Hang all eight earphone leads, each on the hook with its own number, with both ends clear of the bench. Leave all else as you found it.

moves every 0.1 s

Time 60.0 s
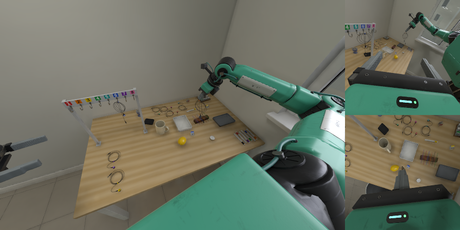C545 R539602382470591528568500573000e634572320 L403583289579514560562483423110e365615172 E471544

B491454574
B490452577
B489451580
B489450581
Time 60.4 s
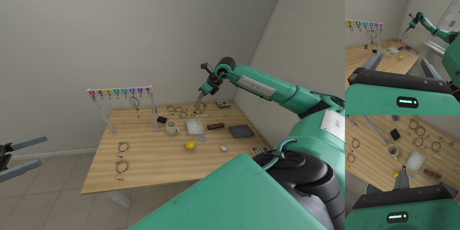C545 R539602382470591528568500573000e633572320 L403583289579514560562483423110e364615172 E471544

B490450580
B490451580
B490452578
B490454575
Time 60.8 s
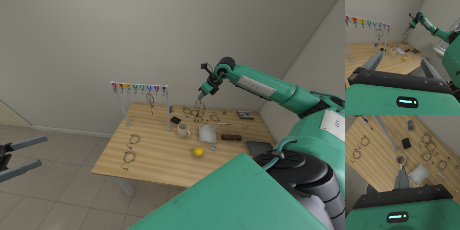C545 R539603382470591528568500573000e633572320 L403582289578514560562483423110e364615172 E471544

B491457571
B491460565
B492462560
B493467553
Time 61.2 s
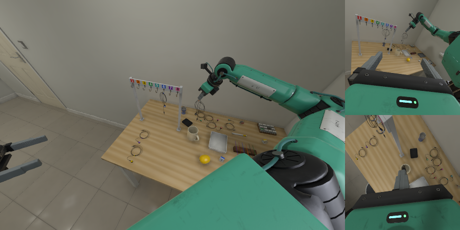C545 R539602382470591528568500573000e633572323 L403582289578514560562483423110e367615169 E471544

B493472546
B494478537
B496483529
B497488520
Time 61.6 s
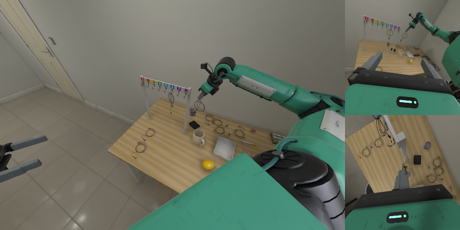C545 R539603382470591528568500573000e633572320 L403582289578514560562483423110e364615172 E471544

B498493511
hold
hold
hold
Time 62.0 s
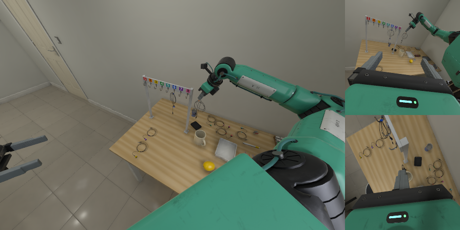C545 R539603382470591528568500573000e633572320 L403582289578514560562483423110e364615171 E471544

hold
hold
hold
hold
